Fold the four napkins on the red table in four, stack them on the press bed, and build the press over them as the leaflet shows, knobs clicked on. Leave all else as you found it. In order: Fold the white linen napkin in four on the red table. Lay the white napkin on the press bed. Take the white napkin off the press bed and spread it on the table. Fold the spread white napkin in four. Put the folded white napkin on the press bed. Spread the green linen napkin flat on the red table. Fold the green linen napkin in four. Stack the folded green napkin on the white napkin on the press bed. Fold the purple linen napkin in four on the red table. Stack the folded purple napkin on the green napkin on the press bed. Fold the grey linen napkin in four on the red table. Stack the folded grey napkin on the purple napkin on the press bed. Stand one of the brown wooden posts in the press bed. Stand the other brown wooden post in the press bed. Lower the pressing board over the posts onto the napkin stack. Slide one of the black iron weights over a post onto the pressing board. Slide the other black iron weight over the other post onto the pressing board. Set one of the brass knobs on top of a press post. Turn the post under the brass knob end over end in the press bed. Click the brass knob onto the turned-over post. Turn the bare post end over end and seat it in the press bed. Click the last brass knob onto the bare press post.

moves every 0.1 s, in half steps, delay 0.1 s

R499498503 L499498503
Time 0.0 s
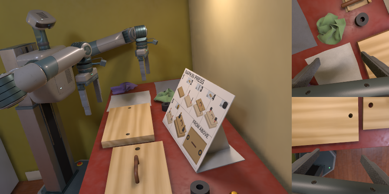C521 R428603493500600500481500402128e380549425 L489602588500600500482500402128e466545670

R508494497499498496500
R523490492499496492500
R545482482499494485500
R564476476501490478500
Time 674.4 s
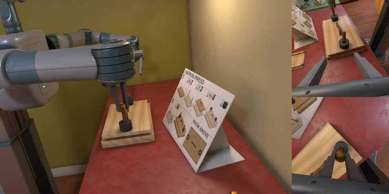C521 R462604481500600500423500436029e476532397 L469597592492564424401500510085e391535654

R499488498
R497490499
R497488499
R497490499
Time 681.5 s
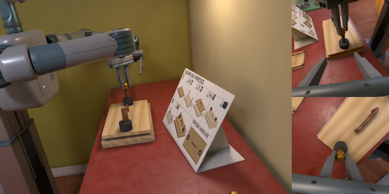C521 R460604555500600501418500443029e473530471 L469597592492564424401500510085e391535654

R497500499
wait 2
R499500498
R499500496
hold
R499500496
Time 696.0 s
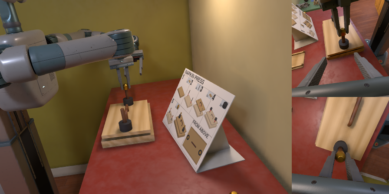C521 R460605556501600501402501480029e472531471 L469597592492564424401500510085e392535654

R499516496498546501500
R499516496498548501500
R499516496500550500500
R499516496500550500500
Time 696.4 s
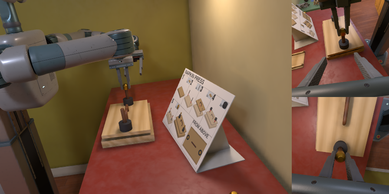C521 R460605556501600501400501504029e472531471 L469597592492564424401500510085e392535654

R499516496500550500500
R499516496498550501500
R499516496498550501500
R499516496498550501500
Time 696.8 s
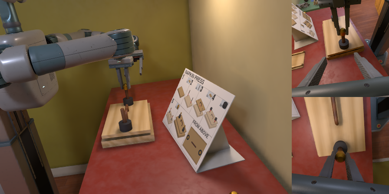C521 R460605556501600501405501532029e472531472 L469597592492564424401500510085e391535654

R498516494500550500500
R498516494500552500500
R498516494500552500500
R499516496498550501500
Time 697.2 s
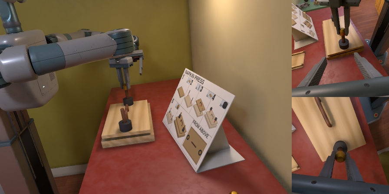C521 R460605556501600501418501557029e472531471 L469597592492564424401500510085e391535654

R499516496498550501500
R499516496498550501500
R499516496498550501500
R499516496498548501500
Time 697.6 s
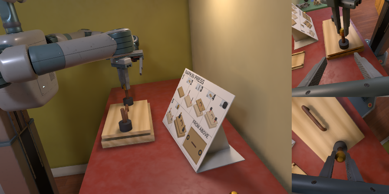C521 R460605556501600500436501577029e472530472 L469597592492564424401500510085e391535654

R499516496500536500500
hold
hold
hold
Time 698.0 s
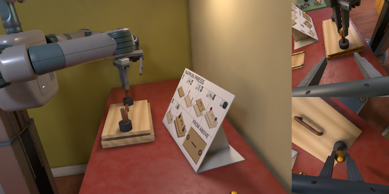C521 R460605556501600500451500587029e472530472 L469597592492564424401500510085e392535654

hold
R499512496
R499508496
R499502496
R499500496
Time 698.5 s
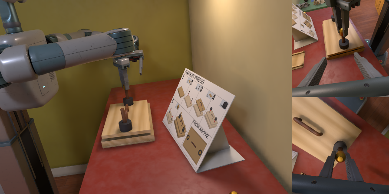C521 R460605556501600500452500588029e472530472 L469597592492564424401500510085e391535654

R499498496
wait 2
R497496497
R497494497
R497490499
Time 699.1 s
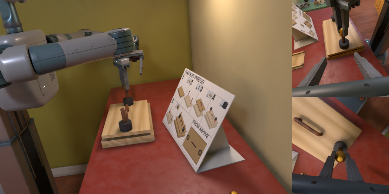C521 R460605555501600500452501588029e472530472 L469597592492564424401500510085e391535654

R497488499
R497488499
R497488497
R499490496
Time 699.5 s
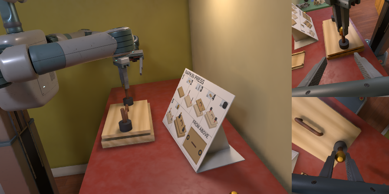C521 R460604555501600500452501588029e472529472 L469597592492564424401500510085e391535654

R499490496
R499488498
R497488499
R497488499
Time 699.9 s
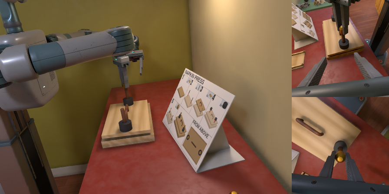C521 R460602555501600500452500588029e472528472 L469597592492564424401500510085e391535654

R497488497
R499490496
hold
hold
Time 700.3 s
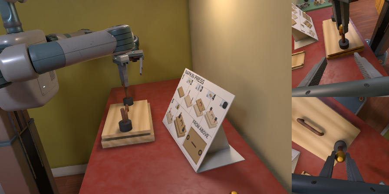C521 R460600555501600500452501588029e472527471 L469597592492564424401500510085e391535654

hold
R497498499
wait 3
R497482492500492500500 L496498495498500501500
R499466485499484503500 L496500493496500499495
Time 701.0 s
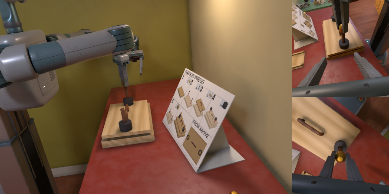C521 R460600555501600500451501587029e472527471 L469597592492564423401500510085e391535654

R500452477499474503500 L494502489492500501500
R502448470499468503500 L493502486490500501492
R503452465500464500500 L492504482488502502500
R507458464500462500500 L488506479485502501496
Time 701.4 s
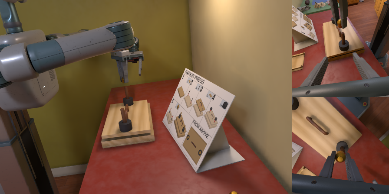C521 R460592551500600499438500578029e473523467 L468598591491560420401500511077e392536654

R506468462500462500500 L486508473485500501500
R508474463500460500500 L487510469484500501500
R508476461500460500500 L486512467484500501500
R508478461500460500500 L486514465484502501494
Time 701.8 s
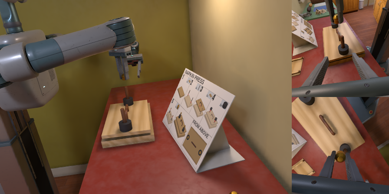C521 R462588545500600500422500562029e475520462 L466600586491552415401500511073e392537653

R510480463500462500500 L485514463484502501500
R510484463500462500500 L486514460485500501497
R511486464500462500500 L486514460485500501500
R509488465500460500500 L486514460486500503497
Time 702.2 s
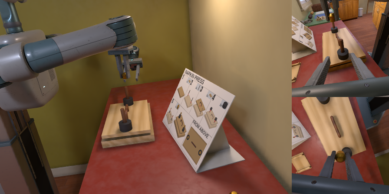C521 R464585540500600500410500543029e477519456 L464603580490544411401500512064e393540653

R510488467498460501500 L486514460484502503500
R508490468500460500500 L487516462484502501497
R507492472503462501500 L490514465484500501500
R508492474506462500500 L491514467484500501497
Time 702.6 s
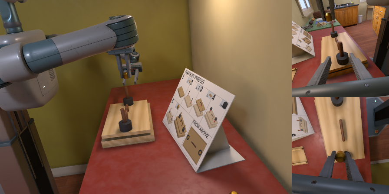C521 R466583535500600500402500522029e478519451 L463605574488536407401500512058e396543652

R505492477509462501500 L493512467484500501500
R505492477511462501500 L491514467484502501500
R505494479511464501500 L493514468484502501500e518540490
R504494482511464502500 L493514468484502503495e509556489
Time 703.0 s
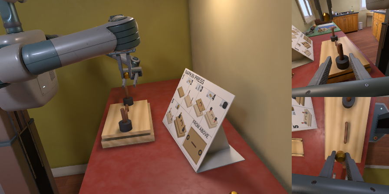C521 R467582531499600505400499500029e479521444 L462608569487526404401500513055e398547651

R503496484513464502500 L494514470484502503500e504562488
R503494484513464502500 L493514473482500504497e502564487
R501496485513464500500 L495512472484500501500e499564485
R501496485511468501500 L495510474485500501500e499558485
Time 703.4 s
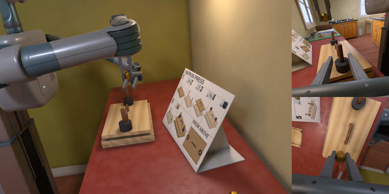C521 R468582529497599512402499479029e480524437 L461611565486517402401500514047e398557649

R499498490509474501500 L495508480487500500500e502546487
R499498492507480502500 L497506484490500501500e507532489
L497504491e504522492
hold
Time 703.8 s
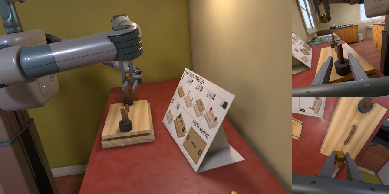C521 R468582528494599516406500467029e481527433 L461612562486511402401500514047e398562648

hold
hold
hold
L496498489500500500497
L495500480
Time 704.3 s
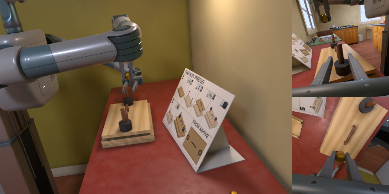C521 R468582528494599516406500466029e481527433 L461612562486510402401500514047e398563647

L493502467e500522494
L492502458502500499497e497532491
L491504455e492536490
L492502458e494532489
